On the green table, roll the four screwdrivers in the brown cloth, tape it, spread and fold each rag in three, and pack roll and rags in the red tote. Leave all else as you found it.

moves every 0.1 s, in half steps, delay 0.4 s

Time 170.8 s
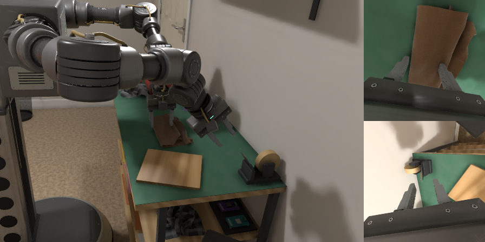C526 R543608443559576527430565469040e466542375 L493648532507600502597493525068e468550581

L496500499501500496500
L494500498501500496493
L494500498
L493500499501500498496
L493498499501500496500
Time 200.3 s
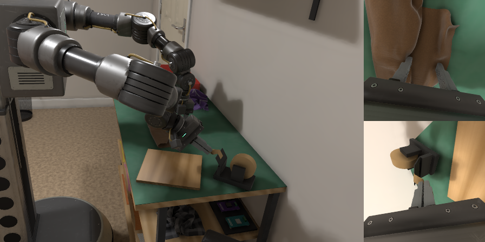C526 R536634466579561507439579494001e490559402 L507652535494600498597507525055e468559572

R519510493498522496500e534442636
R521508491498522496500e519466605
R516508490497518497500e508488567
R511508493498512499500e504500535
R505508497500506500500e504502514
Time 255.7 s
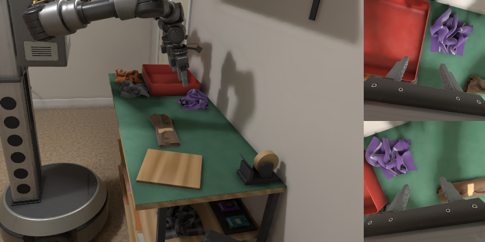C526 R512615574520598505524500403069e476526518 L499614626520598505525500403070e439521657

R513548522501534511500 L503510505493462505500
R510546522501534511492 L502508504495462506495
R510548522501534508500 L502508504496462505500
R510548522501534508492 L503510505496464505495
R510548522501534511500 L505512504495464506500
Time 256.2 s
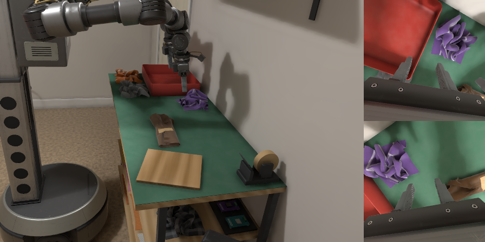C526 R515624578514599502501502400045e478534526 L500617627515599506548498412055e441526655

R510546522502534510496 L505510504495462506495
R509542518500526506500 L502510504496462505500
R507538511500516503500 L502510504495464503495
R502534504500506503500 L502510504495462506500
R500532500500502500497 L505508504495462506495
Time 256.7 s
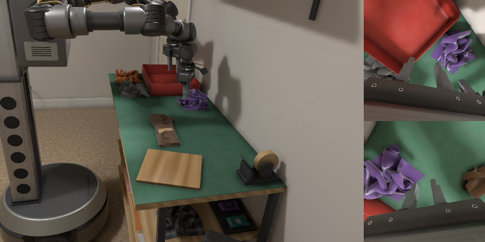C526 R518637584504600500470501405029e479546540 L501619628508600505575497434045e443532653

R500530500500500500500 L504510501495462506500
R501526498 L503510503496466505500
R500522500 L502506504497480503500
R499516502
R499512502 L500498500500498500500
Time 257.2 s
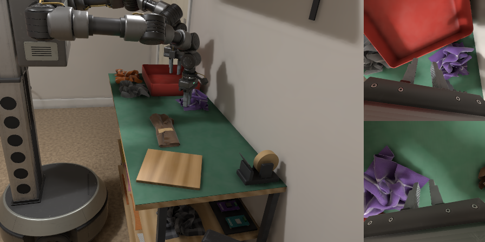C526 R519646587500600500457500410022e477556547 L502621629503600502592499461031e444538649

R500510500
hold
hold
hold
R502504501500500500495
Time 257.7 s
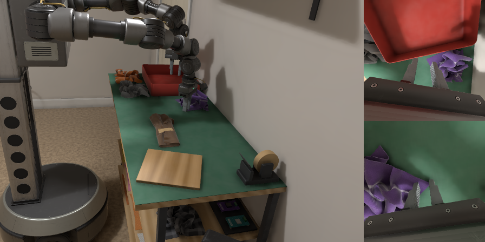C526 R519653587500600500457500410022e477560549 L503623629499600500598501480030e444541647

R500504503500500500490
R502504504500500500490
R503504503500500500497
R502504504
R502504504500500500497
R503504505
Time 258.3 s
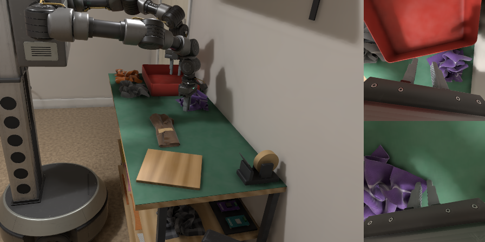C526 R519653587500600500457500409012e477560549 L503623629499600500598501480030e444541647

R502504504500500500497
R503504505
R502504504500500500507
hold
hold
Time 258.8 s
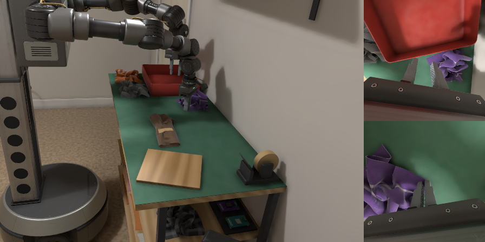C526 R520653588500600500457500410000e476560551 L503623629499600500598500480030e444541647

R502504501500500500495
hold
hold
R500504500
hold
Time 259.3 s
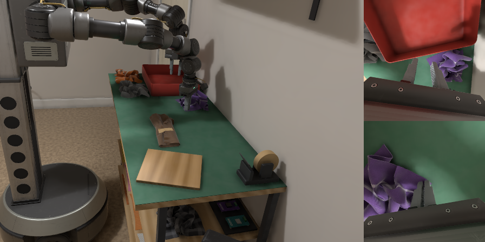C526 R520653589500600500457500410003e476560552 L503623629499600500598500480030e444541647

hold
R497494500500486500514
R497486500500474500522
R496482502500468500500
R493482502500466500514
R493486502500466500500
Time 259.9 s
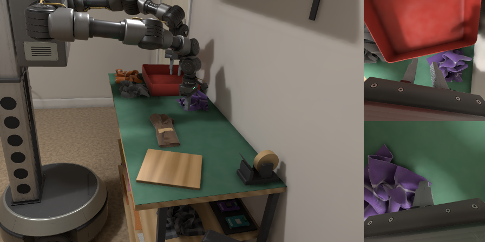C526 R520653589500600500458500409000e476561552 L503623629499600500598500480030e444541647

R493492499500466500504
R494494500500466500500
R494496500500466500500
R493500502500470500500
R493506502500474500500
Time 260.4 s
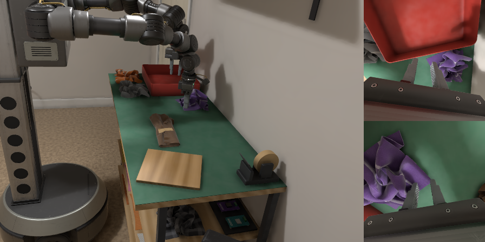C526 R519649589500600500484500401027e477556550 L503623629499600500598501480030e444541647

R496512502500478500500
R497516500500482500500
R497516500500490500500
R497514500500496500500
R499512502
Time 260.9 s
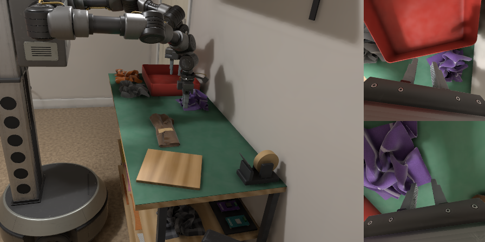C526 R517649590500600500513500401031e477553550 L503623629499600500598501480030e444541647

R500510500
R500506500500500500503
R500506500500500500503
R500506500500500500503
R499506502500500500497
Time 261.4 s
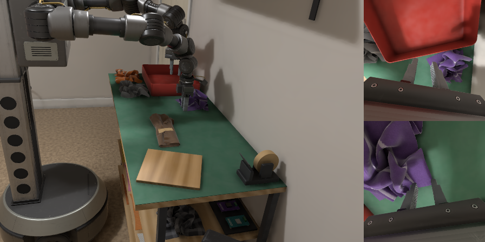C526 R517652590500600500522500402031e477556550 L503623629499600500598501480030e444541647

hold
hold
hold
hold
hold
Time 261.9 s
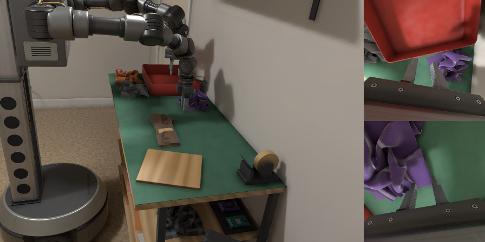C526 R517653589501600500522500402033e477556550 L503623629499600500598500480030e444541647

R499506502499500502497
R500506503499500502492
R499506504
R500504503498500499497
R499504504
R499506504499502502495
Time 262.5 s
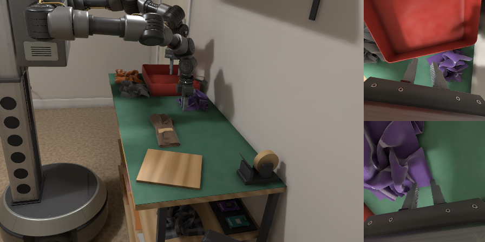C526 R516653590500600501522501402027e477556550 L503623629499600500598500480030e444541647

R498504506
R499504504500500500496
R499506504
R499504504500500500497
R498504506
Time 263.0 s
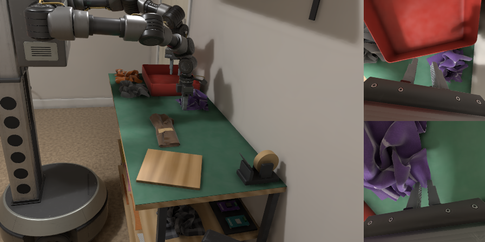C526 R516653591500600500522500402015e476556551 L503623629500600500598500480030e444541647

R499506504499500502497
R498504506
R498504506500500500505
R499506504500500500495
R499506504500500500500
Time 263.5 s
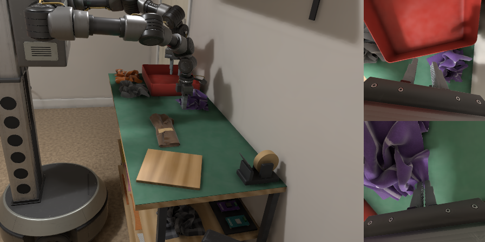C526 R516653592500600501522500402002e476556552 L503623629499600500598500480030e444541647

hold
hold
hold
hold
R500496497
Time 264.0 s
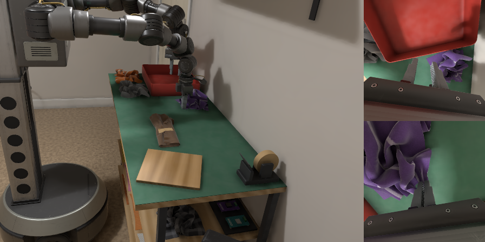C526 R516653593500600500522500402003e476556553 L503623629500600500598500480030e444541647

R499486492
R500478487e504474483
R499474486
R497474485
R499476486
R501486490
hold
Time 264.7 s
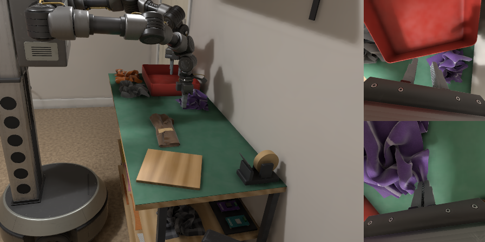C526 R516650592500600500522500402002e476553551 L503623629499600500598501480030e444541647

hold
hold
B500500494
B500500480
L500500497 B500500464
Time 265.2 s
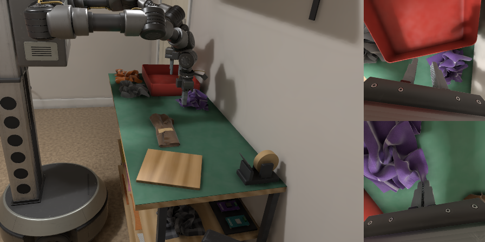C526 R516646589500600500522500402002e477549547 L503623629499600500598501480030e444541647

R501500496 B500500455
R500500494 L500500494 B500500458
B500500473
R499498504
R499498510 L499500510498500499500
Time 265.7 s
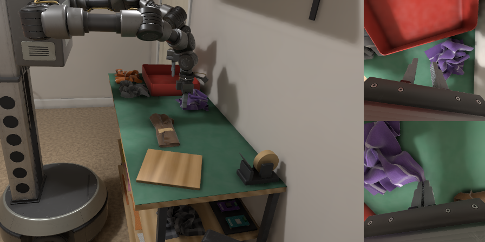C526 R516646577500600500515500401002e475549541 L506623618499600500596500473030e448541642

hold
hold
hold
hold
hold
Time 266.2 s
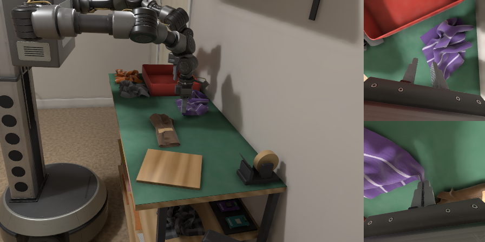C526 R515646566500600500508500400002e471549530 L508623608500600500594500467030e452541634

hold
hold
hold
R506502490500496500500 L500504503500510500500
R514506480500492500500 L499506507500522500500
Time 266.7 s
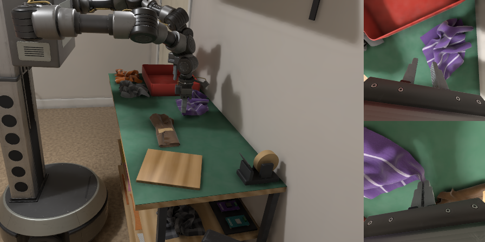C526 R515646566500600500508500400002e471549530 L508623608500600500594500467030e452541634

R518510476500490500500 L498508509500528500500
R518510476500490500500 L498508509500528500500
R517510477500492500500e503518497 L498508509500526500500
R513510482500494500500e500520497 L499508507500526500500
R509512484498494499500 L499508507500526500500
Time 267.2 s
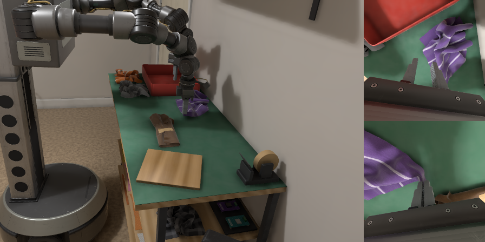C526 R517647564500600500512500401002e471550530 L508624609500600500590500457030e452541635

R509512486498494499500 L499508507500528500500
R508512488500494500500 L498508509500528500500
R505512491 L498510509500526500503
R502512494500498500500 L498510509500526500500
R501512493500498500520 L501508508500526500500
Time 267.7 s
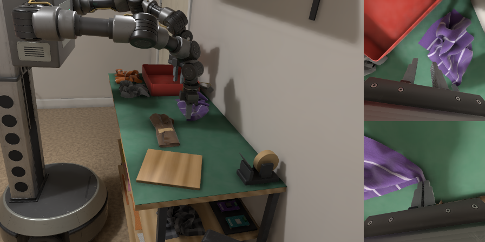C526 R520649559500600500519500402002e471554529 L507626611500600500579500438030e453540638

L501508508500528500500
R501498498500502500524 L499508507500526500500
R498482499500508500500 L498508509500526500500
R497464497500514500509 L498508509500524500500e502506513
R495458493500518500500 L499504504500516500500
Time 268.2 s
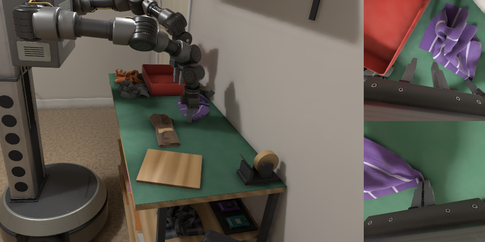C526 R521652557500600500522500402002e471556529 L507629613500600500561500420033e453540640

R489464491500522500510
R484472484500528500500
R480478478500534500509
R477480475500536500500
R475480477500538500509
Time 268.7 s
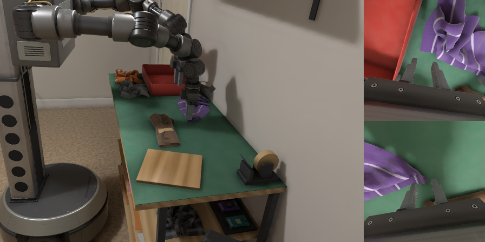C526 R521646556500600500511500401039e472552526 L507631615500600500542500409033e453541642

R474482475499538502500
R475484474499536502510
R477484475500536500500
R475482477502538501509
R474482475502538501500e491482458
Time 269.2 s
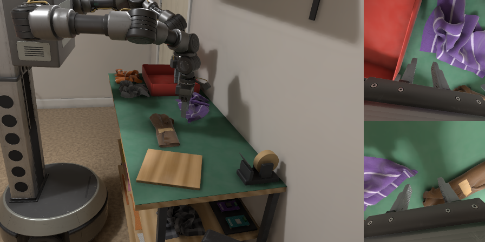C526 R515640550501600500479500402061e471547514 L507631615500600500542500409033e453541642

R475484477500536500504e492480467
R476490479499536502500e492486469
R476496482500536500504
R476500482500536500500
R477502481500538500504e492498472
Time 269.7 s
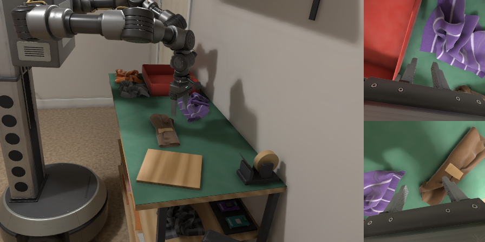C526 R509636543500600500447500415083e470545502 L507631615500600500542501409033e453541642

R476502482500538503500e492496475
R477502483500536503504
R476502485500536500500
R476504482500536500504e491500474
R476502482500536500500e491496477
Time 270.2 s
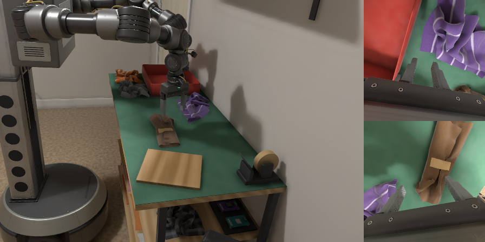C526 R503635538501600500422500438092e467543494 L507631615500600500542501409033e453541642

R479500485500534500500
R486500491500522500500
hold
hold
hold
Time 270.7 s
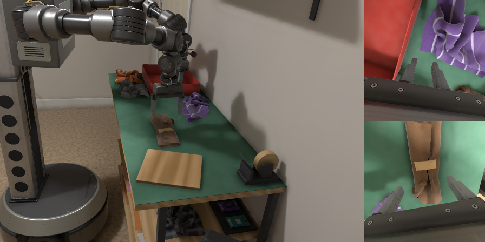C526 R496635533500600500406500467100e465543487 L507631615500600500542501409033e453541642

hold
hold
R499500502
hold
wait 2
R499514502 L501522496498498499500
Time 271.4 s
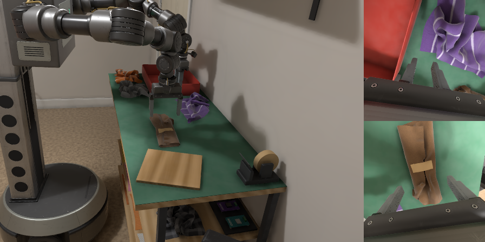C526 R495636533500600500404500473100e464544485 L507631615500600500542501409033e453541642

R500530503500500500497 L504544493498494499500
R502538504 L504556493500494500500
R503538503 L505554491501494498500e501554480
R500534503 L504552493501494498500
R500530503 L500546494500494500500
R500526503 L500538497
R499522502500500500497 L500532500
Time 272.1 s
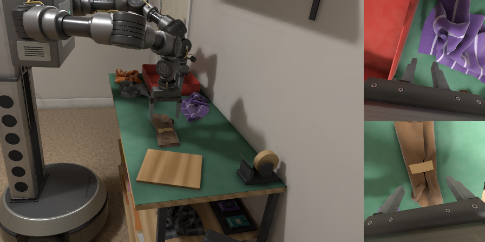C526 R495641533500600500404500473097e465547486 L507638614500600500545500411033e454547640

R500518500 L500526500
R500516500500500500495 L500520500
R500516500 L500514500
R499514502500500500494 L500510500500500500496
R500508500 L501506498
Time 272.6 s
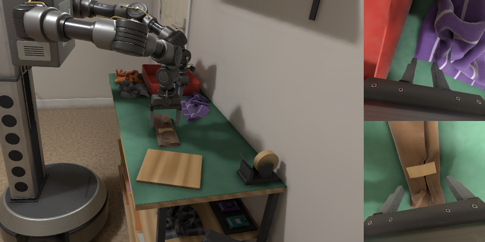C526 R495648534500600500404500473097e466552488 L508649612500600500548500412033e453558635

R500502500500500500494 L501504498500500500493
L503504497
R500500500500500500494 L501504496500500500497
L502504494
R500500500500500500493 L502504494500500500494
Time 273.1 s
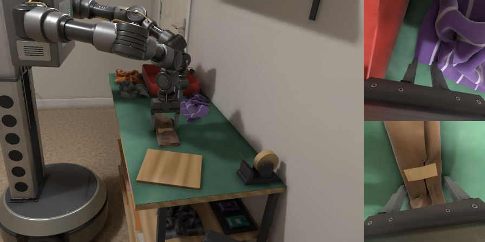C526 R495652534500600500404500473086e466555489 L508653612500600500548500412030e453561634

L504504493
R501500498500500500497 L502504494500500500496
L502504494
L502504494499500502497
R502502501 L504504493
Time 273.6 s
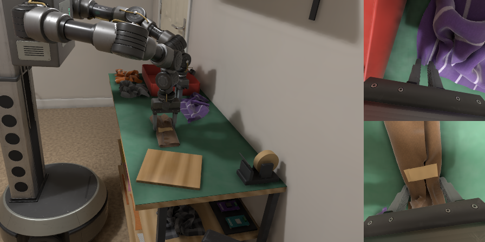C526 R495652534500600500404500473067e466555489 L509653611501600500548500412015e452561632

L504504493500500500497
L502504494
R500500500 L501504493500500500504
hold
hold
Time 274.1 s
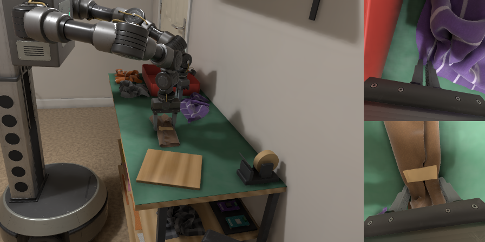C526 R495652534500600500404500473064e466555489 L509653610500600500548500412007e451563629

L500504497
L500504497499500502495
hold
hold
hold
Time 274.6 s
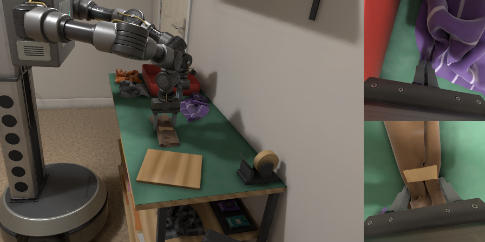C526 R495652534500600500404500473064e466555489 L510653610500600501548501412003e451563627

hold
hold
hold
hold
hold
hold
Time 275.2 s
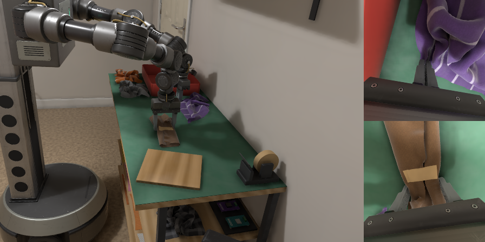C526 R495652534500600500404500473064e466555489 L510653610500600501548501412002e451564626

hold
R501502498
hold
hold
hold
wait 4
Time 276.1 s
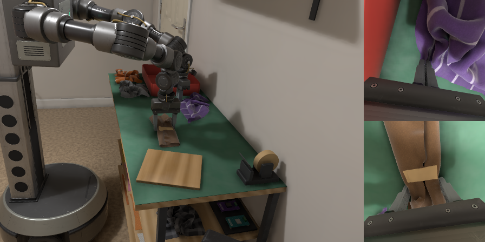C526 R495652534500600500404500473064e466555489 L510653610500600501548501412002e451564626

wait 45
R502500501500500500496
hold
hold
hold
hold
hold
hold
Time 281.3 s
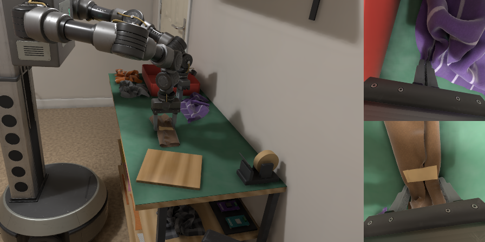C526 R496652534500600500404500473064e466555489 L510653610500600501548501412002e451564626

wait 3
R500502500500500500497
hold
hold
R498500499500500500497
hold
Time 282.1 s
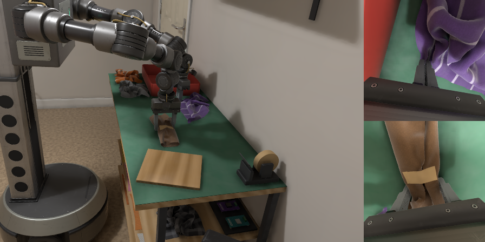C526 R496652534500600500404500473061e466555489 L510653610500600501548501412002e451564626

R501500498500500500497
hold
hold
hold
hold
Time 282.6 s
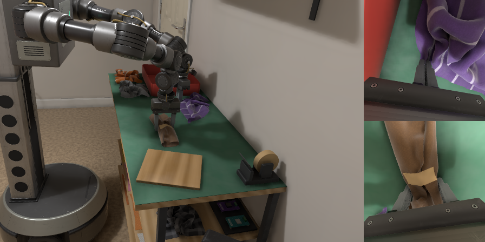C526 R495652534500600500404500473056e466555488 L510653610500600501548501412002e451564626

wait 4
R500502500500500500497
hold
hold
hold
R500500500499500502497
hold
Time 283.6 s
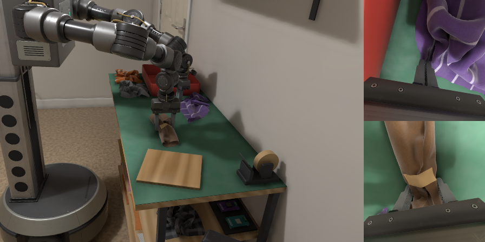C526 R495652534500600500404501473054e466555488 L510653610500600501548501412002e451564626

R500500500500500500497
hold
hold
hold
hold
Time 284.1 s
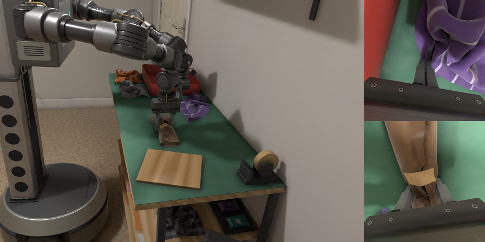C526 R495652534500600500404500473048e466555489 L510653610500600501548501412002e451564626

hold
hold
hold
R502502501500500500497
hold
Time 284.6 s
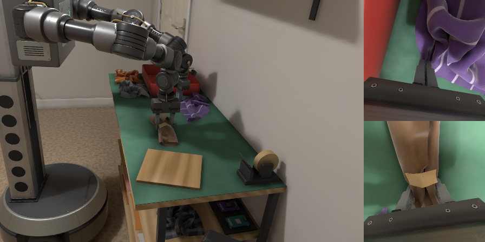C526 R495652534500600500404500473046e466555489 L510653610500600501548501412002e451564626

hold
R501500498500500500497
hold
R501500498500500500497
hold
R500502500500500500497
hold
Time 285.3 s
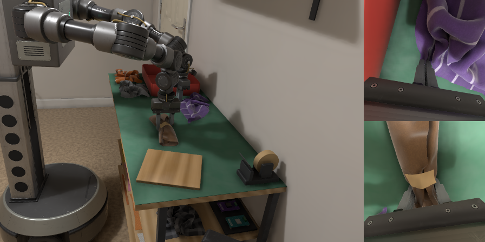C526 R496652534500600500404500473041e466555489 L510653610500600501548501412002e451564626

R500500500502500501497
R500500500
hold
hold
hold
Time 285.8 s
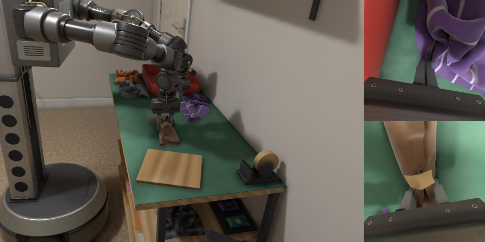C526 R496652534500600500404500473036e466555489 L510653610500600501548501412002e451564626

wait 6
R500500500500500500497
hold
hold
hold
hold
